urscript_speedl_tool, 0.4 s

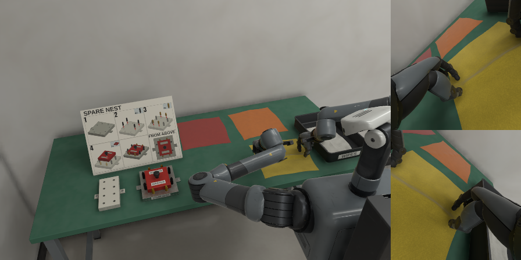R 459 942 1120, 0 100 0, -16 0 99, 12, tips 17 27 123, 25 68 125, 6 44 74, -13 40 67. L 261 943 1087, 0 100 0, 17 0 -99, 7, tips 17 -32 123, 25 -68 124, 6 -44 73, -13 -40 65. Base. Camera 1778, -3 58 82, 100 6 0

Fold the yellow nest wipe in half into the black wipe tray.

speedl(in_tool([0.000, 0.000, 0.000, 0.00, 0.00, 0.00]), a=5) # right
rq_move(227) # right
set_thumb([-0.002, -0.003, 0.000]) # right
set_index([-0.004, -0.015, -0.001]) # right
set_middle([0.000, 0.000, 0.000]) # right
set_ring([0.000, 0.000, 0.000]) # right
speedl(in_tool([0.000, 0.000, 0.000, 0.00, 0.00, 0.00]), a=5) # left
rq_move(255) # left
set_thumb([0.001, -0.003, 0.000]) # left
set_index([0.001, 0.006, -0.001]) # left
set_middle([0.000, 0.000, -0.009]) # left
set_ring([0.000, 0.000, -0.007]) # left
set_base([0.000, 0.000, 0.000])
